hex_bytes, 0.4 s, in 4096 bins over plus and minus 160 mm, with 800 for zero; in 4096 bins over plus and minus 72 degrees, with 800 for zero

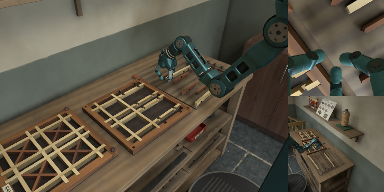R 122 663 1045, 3 99 13, 96 1 -30, 22, tips 0 -28 152, 13 8 152, -13 8 152. Base. Camera 745, 0 60 80, 100 0 0

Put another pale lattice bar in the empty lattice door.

CA893C8ED7B58229BFD84800800800800800800800800800800800800
